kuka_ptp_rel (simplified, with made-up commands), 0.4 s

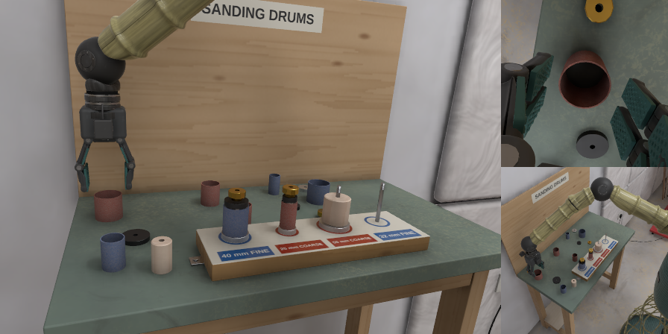R joints 117 4 30 72 -35 -55 57, 903 -34 940, 0 0 -100, -40 -91 0, 68. Torso joints 671. Camera 198 245 1180, 69 -67 -27, -68 -73 5

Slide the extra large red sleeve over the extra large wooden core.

PTP_REL {A1 -0.85, A2 -0.22, A3 -0.34, A4 -0.27, A5 -0.05, A6 0.72, A7 -0.05}
